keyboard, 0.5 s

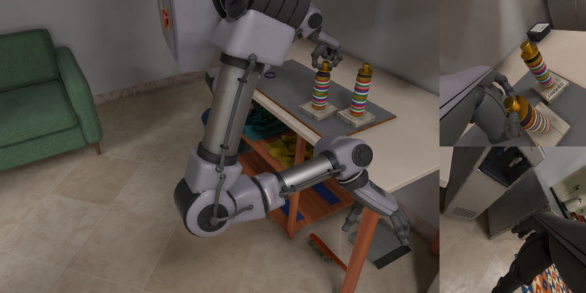R 330 664 552, -2 97 -24, 98 -3 -21, 96, tips 15 -12 123, 26 105 124, 5 106 125, -16 106 122, -40 102 103. L 338 521 1132, 0 100 0, -96 0 -27, 8, tips 15 -29 108, 22 -59 109, 5 -45 64, -12 -43 56, -28 -40 51. Base. Camera 1363, -2 59 80, 100 4 0

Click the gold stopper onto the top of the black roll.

L> a1 f1 w2 x8 thumb 0 5 2 index 1 -4 2 middle 0 0 1
